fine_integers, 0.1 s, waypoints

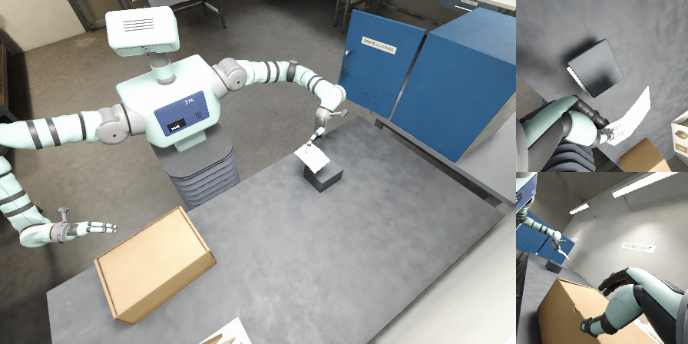R 284 -397 177, 18 67 -72, 57 52 63, 51, tips 13 8 105, 18 72 105, 4 72 105. L 394 350 197, 29 -95 -8, 3 -8 100, 0, tips 13 -34 105, 19 -41 105, 4 -43 105. Base. Camera 884 -138 925, -54 28 -79, 54 84 -7
28354,-39716,17667,-9717,-26844,-11480,5128,1300,795,10472,1762,7199,10535,374,7167,10535,39420,34961,19733,16376,2469,2210,0,1318,-3380,10463,1918,-4125,10528,387,-4263,10538,0,0,0

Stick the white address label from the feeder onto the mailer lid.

29414,-40834,18228,-9467,-27101,-11129,4882,1247,923,10472,1765,7012,10526,374,7021,10535,40381,30654,20456,16406,2274,2384,0,1718,-5381,9612,1618,-2975,10028,387,-3513,10138,-2,-19,0
